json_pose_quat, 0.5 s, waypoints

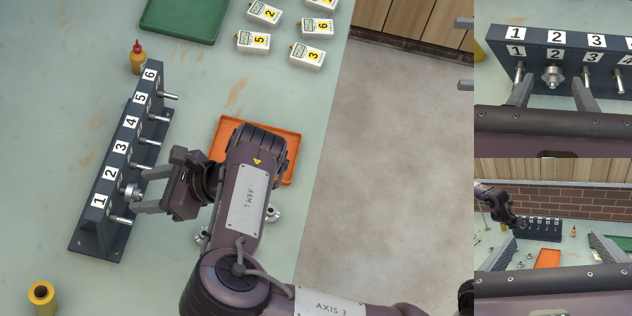R 433 -147 1131, 63 77 -7, 77 -63 10, 110. L 597 368 918, 60 53 -60, 66 -75 0, 56. Camera 20 668 2064, 40 -35 -85, -57 -82 7
{"right": {"position": [0.433, -0.147, 1.131], "rotation": [0.259, -0.645, -0.346, -0.630], "gripper": 0.110}, "left": {"position": [0.597, 0.368, 0.918], "rotation": [0.158, -0.838, -0.315, -0.416], "gripper": 0.056}}

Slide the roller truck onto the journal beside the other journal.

{"right": {"position": [0.433, -0.148, 1.131], "rotation": [0.259, -0.644, -0.347, -0.630]}, "left": {"position": [0.555, 0.330, 0.973], "rotation": [0.159, -0.838, -0.315, -0.416]}}
